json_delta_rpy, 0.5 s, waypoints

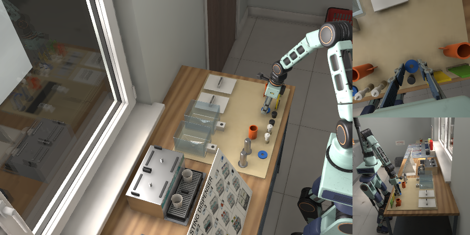R 404 -338 55, 18 1 -98, 1 -100 0, 42. Base. Camera 202 1060 1583, 30 -59 -75, -93 -36 -8

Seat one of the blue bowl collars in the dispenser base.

{"arm": {"position": {"x": 28.5, "y": 35.4, "z": 85.4}, "rotation": {"roll": 0.2, "pitch": 0.1, "yaw": 0.0}, "grip": 0.24}, "base": {"forward": 0.0, "left": -0.2, "turn_left": 0.0}}
